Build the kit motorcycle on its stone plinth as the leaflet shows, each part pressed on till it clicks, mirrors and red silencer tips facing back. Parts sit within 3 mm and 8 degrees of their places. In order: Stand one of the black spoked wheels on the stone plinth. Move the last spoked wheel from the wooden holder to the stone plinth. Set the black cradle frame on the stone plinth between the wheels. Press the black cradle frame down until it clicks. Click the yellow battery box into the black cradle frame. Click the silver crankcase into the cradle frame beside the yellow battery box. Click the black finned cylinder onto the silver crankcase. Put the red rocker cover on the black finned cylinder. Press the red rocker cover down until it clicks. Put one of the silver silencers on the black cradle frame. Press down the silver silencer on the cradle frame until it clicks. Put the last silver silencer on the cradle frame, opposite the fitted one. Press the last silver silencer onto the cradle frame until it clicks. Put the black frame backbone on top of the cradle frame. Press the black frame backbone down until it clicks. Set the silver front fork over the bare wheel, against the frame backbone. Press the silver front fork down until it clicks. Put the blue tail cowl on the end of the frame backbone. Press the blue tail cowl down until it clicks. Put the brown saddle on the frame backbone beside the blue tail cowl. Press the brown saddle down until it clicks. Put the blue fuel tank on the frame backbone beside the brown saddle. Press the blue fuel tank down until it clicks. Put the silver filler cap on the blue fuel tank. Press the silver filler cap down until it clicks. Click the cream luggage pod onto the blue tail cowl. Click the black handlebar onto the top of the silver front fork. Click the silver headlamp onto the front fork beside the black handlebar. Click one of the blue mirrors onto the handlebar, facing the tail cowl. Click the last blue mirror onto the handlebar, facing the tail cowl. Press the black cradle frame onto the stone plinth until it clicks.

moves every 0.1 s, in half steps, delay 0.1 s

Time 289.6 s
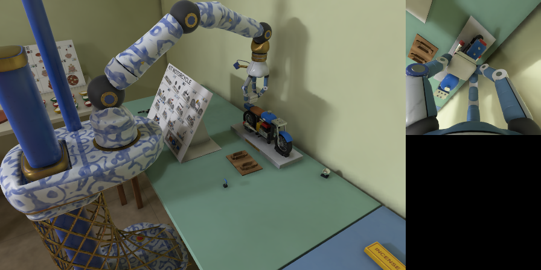C532 R549617518498600500582501557027t500449647i505504646m494504645e482533476

R499522526
R501518507
R500510500
hold
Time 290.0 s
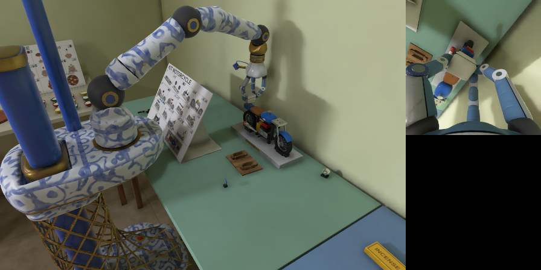C532 R549621523499600500585501552027t500449647i505504646m494504645e483537481

hold
hold
R503504499497502501500
R503510499
R502512501497502501500
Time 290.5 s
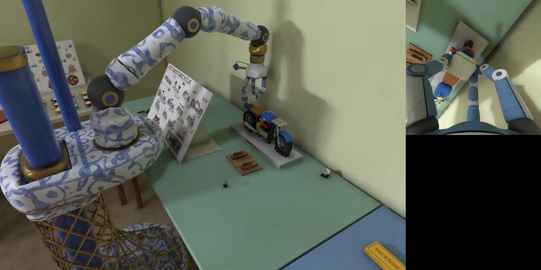C532 R549621523498600500585501552027t500449647i505504646m494504645e483538481

R500508500
R500506500
R500506500
R498506499
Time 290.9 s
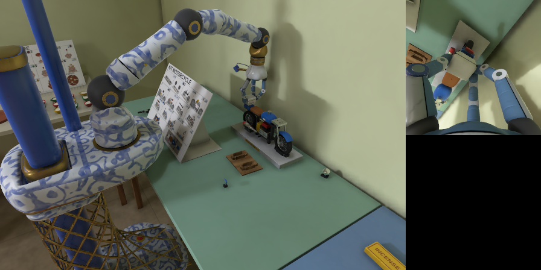C532 R549623523498600499586502551027t500449647i506504646m494504645e484540482

R500508500
hold
R501502498
hold
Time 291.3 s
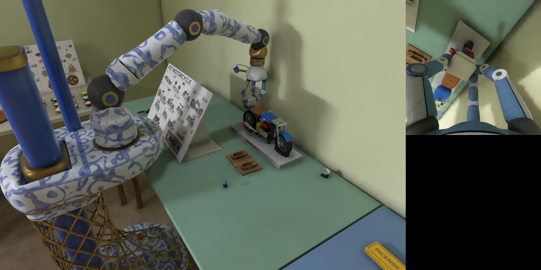C532 R549624523498600499586502551027t500449647i506504646m494504645e484540482

hold
Rt500519497i482489487m517490488
R500504500t500527494i474484478m525485479
Rt500528494i473484477m526484478
R500506500t500528494i473483477
R500510500t500528494m527484478
R499514502
R499518502
